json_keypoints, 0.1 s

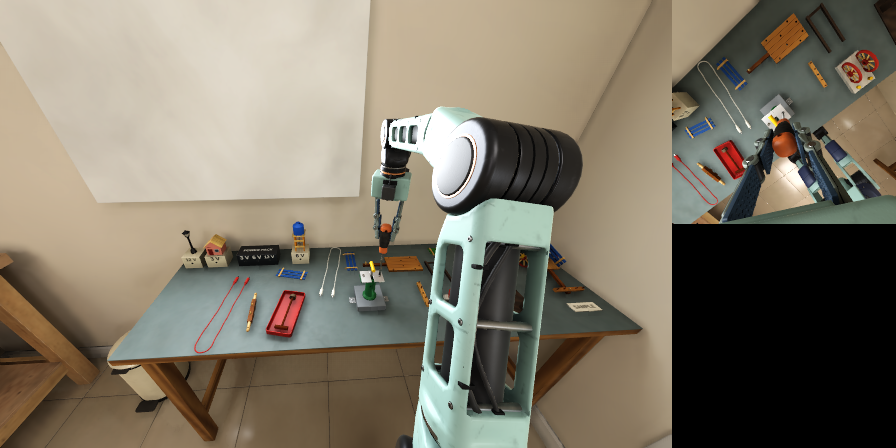R 538 -132 297, 0 -2 -100, -52 -86 1, 32. Base. Camera 7 119 666, 84 -16 -51, -18 -98 0
{"arm": {"points": [538.5, -130.1, 416.9, 552.0, -109.7, 296.6, 525.0, -154.3, 297.3]}, "base": [0.0, 0.0, 0.000]}

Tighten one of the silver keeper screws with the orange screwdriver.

{"arm": {"points": [538.4, -130.1, 416.9, 543.1, -123.0, 296.8, 533.8, -141.0, 297.1]}, "base": [0.0, -0.2, 0.000]}
